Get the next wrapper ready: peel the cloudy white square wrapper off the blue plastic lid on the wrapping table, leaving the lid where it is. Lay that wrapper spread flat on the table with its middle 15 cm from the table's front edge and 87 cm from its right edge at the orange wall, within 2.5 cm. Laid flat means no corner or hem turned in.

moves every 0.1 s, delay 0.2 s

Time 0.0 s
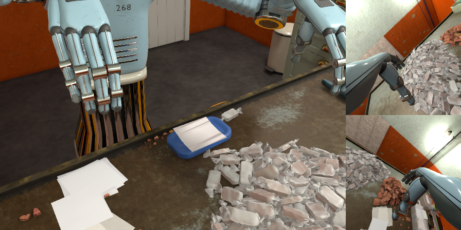C536 R473567366500600500534500406108t516523626i525655627m507655627r489656622l472656603e388534381 L573580401500600500466500594108t516477626i525345627m506345627r489344622l472344603e574581494

hold
R500497500 L500497500
R499491501e502501499 L499491501e501488504
R499484501e503498499 L499484501e501478507
R499478501e503492501 L499478501e501473506
R500474501e504489501 L500474501e501471503
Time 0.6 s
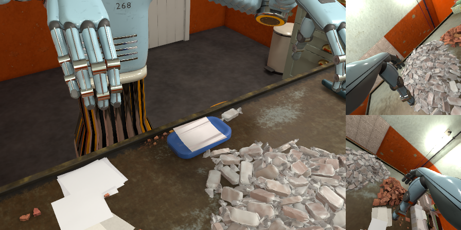C536 R473561367500600500534500406108t516523626i525655627m507655627r489656622l472656603e389534380 L573575401500600500466500594108t516477626i525345627m506345627r489344622l472344603e574575495

R500474500e504487501 L500473500e501471503
R500479500e502486502 L500478500e500475504
R500480501e501486502 L500480500e499477504
R500479500e502486502 L500479500e500476503
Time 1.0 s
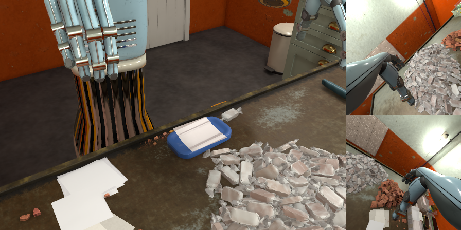C536 R473552367500600500534500406108t516523626i525655627m507655627r489656622l472656603e390528381 L573565401500600500466500594108t516477626i525345627m506345627r489344622l472344603e574563496

R500480500e502487502 L499479500e500476503
R500480500e502487502 L499480500e500477503
R499481500e502488501 L500481500e500478503
R500483500e503491501 L500482500e500479504
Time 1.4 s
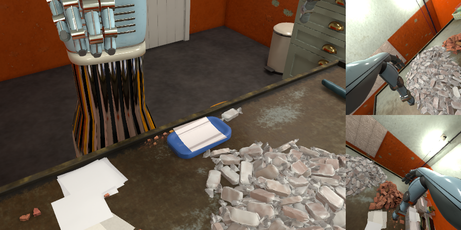C536 R473542367500600500534500406108t516523626i525655627m507655627r489656622l472656603e391521382 L573556401500600500466500594108t516477626i525345627m506345627r489344622l472344603e574552498

R500487500e503494501 L500487500e499481505
R500494500e502500501 L500494500e499487505
R500499500e502504500
hold
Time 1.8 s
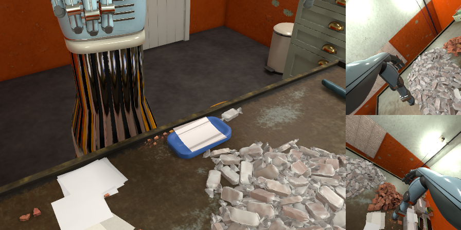C536 R473537367500600500534500406108t516523626i525655627m507655627r489656622l472656603e392519382 L573550401500600500466500594108t516477626i525345627m506345627r489344622l472344603e574544499

hold
hold
R498499499500501500500 L497503502500499500500t500498500i500502500m500502500r500502500l500501501
R496499498500503500500e497491501 L494509503t500492502i500512500m500512500r500512500l500508503
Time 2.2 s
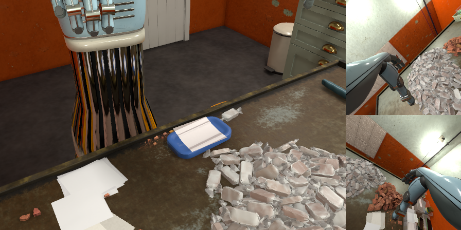C536 R473537366500600500534500406108t516523626i525655627m507655627r489656622l472656603e392520382 L573551401500600500465500594108t516477626i525345627m506345627r489344622l472344603e574544499

R493499496500505500500e494490501 L488519506501497500500t500490502i500512500l500509503
R490499495500507500500e495489502 L482527509502496501500t500489500i500512500m500512500r500512500l500511501
R489500494500509500500e496491501 L478535510503495501500t500488500i500512500m500512500r500512500l500511499
R489499494500508500500e495492501 L476540512503494501500t500490499i500512500m500512500r500512500l500511499
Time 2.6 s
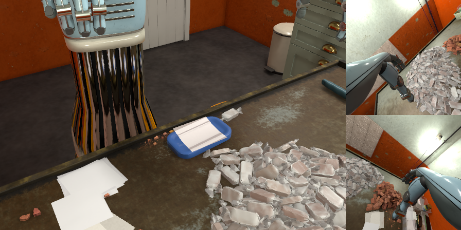C536 R470537365500600500527500404108t516523626i525655627m507655627r489656622l472656603e391516383 L568559403499600502462498592093t516467628i525357627m506357627r489356622l472355607e572548502

R492500495500506500500e497492502 L475542513503494502500i500512500m500512500r500512500l500511500
R495498497e497491502 L475540512502494502500t500494499i500512500m500512500r500512500l500512500e493509505
R498499500500501500500e498494501 L475541513502494501500t500492500i500511500m500511500r500511500l500511500e486522506
R499500500500501500500 L475542513503494502500t500488500i500505500m500505500r500505500l500505500
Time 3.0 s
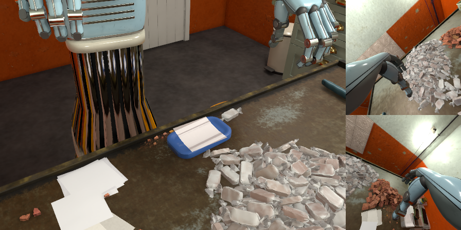C536 R467537363500600500518500402108t516523626i525655627m507655627r489656622l472656603e389512383 L556580410497600506452494587066t516457628i525375627m506374627r489374622l472372606e569555505

L475541512503494502500t500488500i500503500m500504500r500503500l500503500
L475542512503494502500t500499500m500501500l500501500
L475541513503494502500t500497501i500505500m500504500r500502500
L476541513503495501500t500496500i500501500m500501500r500501500
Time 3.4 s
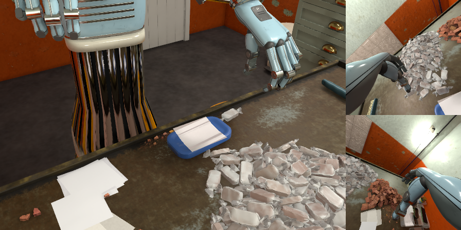C536 R467537362500600500517500401108t516523626i525655627m507655627r489656622l472656603e389512383 L546596414494599509444490583050t516446628i525379627m506379627r489378622l472377606e561569507

L478538511502495501500t500492500i500503500m500502500
L481535509501495502500t500486499i499507499m500504499
L486530507501497502500t500499499i500499500m500499500
L490526505501498501500
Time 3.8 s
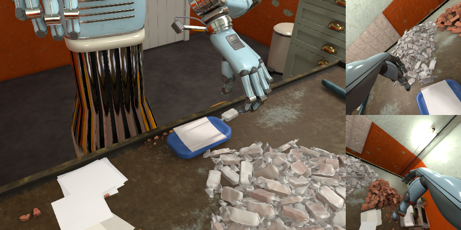C536 R467537362500600500517500401108t516523626i525655627m507655627r489656622l472656603e389512383 L536613420491599511438486577040t516439628i525384627m506382627r489379622l472377606e551579511

L494525503e492505505
L498524502t500502500
L500519501
L499513500
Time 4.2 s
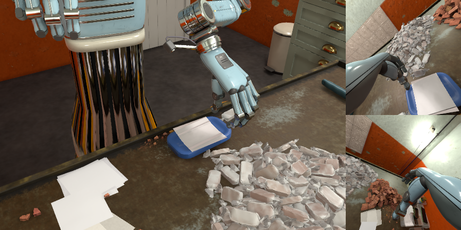C536 R467537362500600500517500401108t516523626i525655627m507655627r489656622l472656603e389512383 L533625421490599512437485576043t516441627i525381627m506380627r489379622l472377606e547582514

L499506500500500500500
R500500500
hold
hold
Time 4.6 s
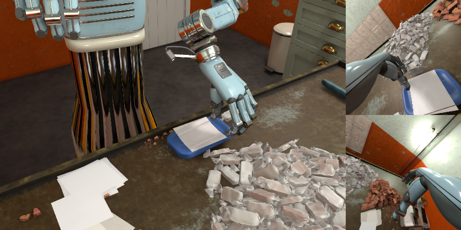C536 R467537362500600500517500401108t516523626i525655627m507655627r489656622l472656603e389512383 L533628421490599512437485576044t516441627i525381627m506380627r489379622l472377606e545582514

L500505501
L500511501500499500500
L499515502
L498518503
L498515503
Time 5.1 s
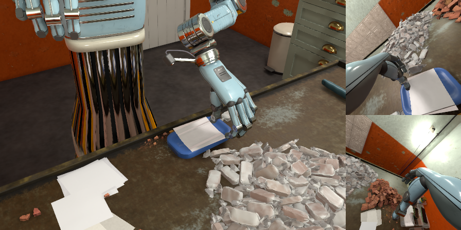C536 R467537362500600500517500401108t516523626i525655627m507655627r489656622l472656603e389512383 L533633422490599512436484575044t516441627i525381627m506380627r489379622l472377606e544583515

L499510502
L499507502
L499505502500499500500
L498504502
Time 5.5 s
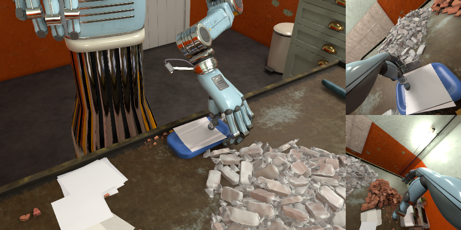C536 R467537362500600500517500401108t516523626i525655627m507655627r489656622l472656603e389512383 L532638423490599512436485575044t516441627i525381627m506380627r489379622l472377606e542584517

L498504502
hold
hold
hold
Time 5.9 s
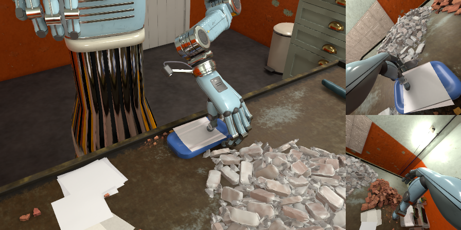C536 R467537362500600500517500401108t516523626i525655627m507655627r489656622l472656603e389512383 L532639423490599512436484575044t516441627i525381627m506380627r489379622l472377606e541585517

L501501500501500500500t500499500i500501500r500506500l500506500
L501501499501500501500t500497500i500502500m500501500
L502500498501500501500t500495500i500504500m500502500
L502500498i500502500r500502500l500502500e505497496
L502500498t500495500i500503500m500502500r500502500l500502500e504498497
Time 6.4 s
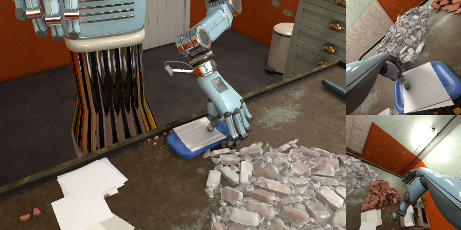C536 R467537362500600500517500401108t516523626i525655627m507655627r489656622l472656603e389512383 L532639423488598513436482575041t516439627i525383627m506381627r489385622l472382606e542585516

L502500498t500497500m500502500r500502500l500502500
L502500498t500496500i500503500m500502500r500502500l500502500
L502500498m500502500r500502500
L502499498500500500500t501492498i500506499m500506499r500506500l500505500
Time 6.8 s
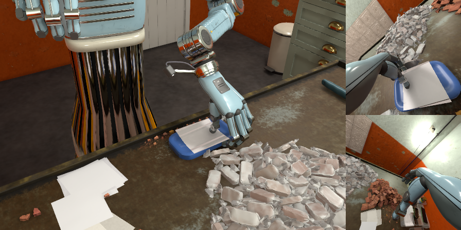C536 R467537362500600500517500401108t516523626i525655627m507655627r489656622l472656603e389512383 L533639422488598513436482575034t516435627i525386627m506383627r489387622l472385606e543584515

L501499499502500501500l500505500
L501497499505500504500t500494499i500505500m500505500r500505500l500505500
L502493498507500507500m500503500r500503500l500503500
L501491497509500508500t500498500i500502500m500503500l500503500
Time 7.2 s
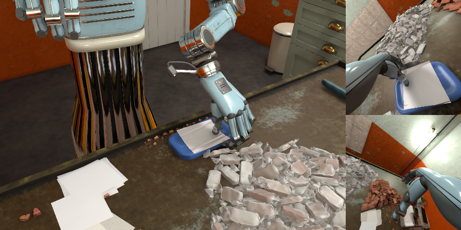C536 R467537362500600500517500401108t516523626i525655627m507655627r489656622l472656603e389512383 L534638422486597517436478574022t517428626i525391627m506389627r489393622l472390606e544584513

L500490497511500509500t500498500i500502500r500502500
L499490497511500510500t500501501i500503500m500504500r500501500
L499490498510501509500t500500501i500500501m500500501r500502500l501502500
L500494499506501505500t500502501i500501500m500500501r500502500
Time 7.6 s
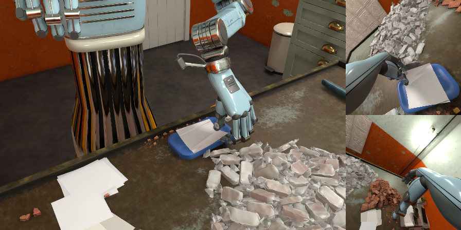C536 R467537362500600500517500401108t516523626i525655627m507655627r489656622l472656603e389512383 L533634421472591532441458569016t517425627i525394627m506392627r489395623l472392606e549582505

Lt500501499i500501500m500503500r499500500l500499500
Lt500502501m500501500r500503500l500502500
Lt500499499i500504500m500504500r500505500l500505500
Lt500498499i500505500m500505500l500505500
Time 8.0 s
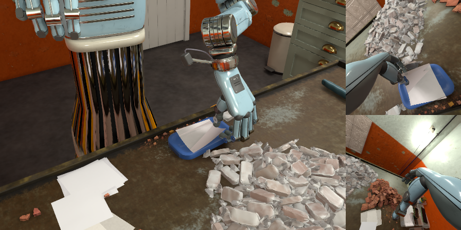C536 R467537362500600500517500401108t516523626i525655627m507655627r489656622l472656603e389512383 L533632421468587537443452567015t516427627i525395627m506394627r488396623l472393606e550582502

Lr500505500l500505500
Li500505500m500505500r500505500l500505500
Lt500496500i500504500m500505500r500505500l500505500
Lt500495500i500505500m500505500r500505500l500505500
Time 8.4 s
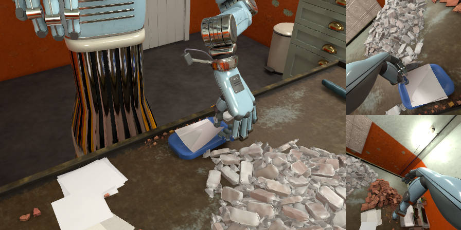C536 R467537362500600500517500401108t516523626i525655627m507655627r489656622l472656603e389512383 L533632421468588537443452567008t517425626i525401627m506399627r489403623l472400606e550582502

Li500505500m500505500r500505500l500505500
Lt500499500i500504500m500505500
Lt500497499i500505500m500505500
Lt500495498i500504500m500504500
